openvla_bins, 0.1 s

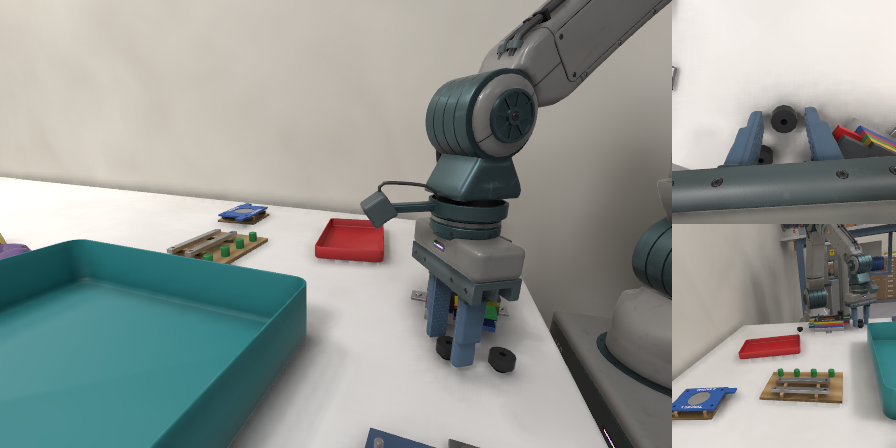R 120 122 341, -2 96 28, -22 -27 94, 39. Base. Camera 231, 2 -96 -28

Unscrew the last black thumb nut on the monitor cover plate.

129 117 125 127 166 139 89 128 128 128
